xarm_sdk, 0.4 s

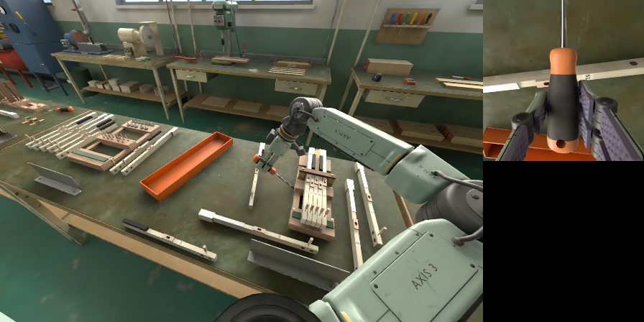R 731 118 97, 0 40 -92, -100 -1 0, 33. Base. Camera 235 29 539, 71 26 -66, 34 -94 0
arm.set_servo_cartesian([731.4, 118.2, 97.0, 179.9, 23.5, -89.6])
arm.set_gripper_position(231)
base.move(0.0, 0.0, 0.0)

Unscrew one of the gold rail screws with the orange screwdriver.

arm.set_servo_cartesian([731.8, 81.7, 133.8, 180.1, 14.9, -89.6])
arm.set_gripper_position(192)
base.move(0.0, -0.1, 0.0)
